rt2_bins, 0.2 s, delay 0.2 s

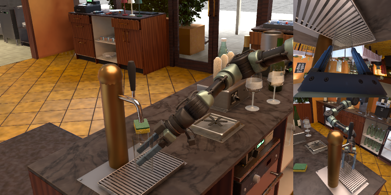R 545 308 87, 64 37 -67, -50 87 0, 63. Camera 63 1068 659, 47 -80 -38, -87 -49 -5

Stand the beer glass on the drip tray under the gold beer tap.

0 128 128 128 128 128 128 6
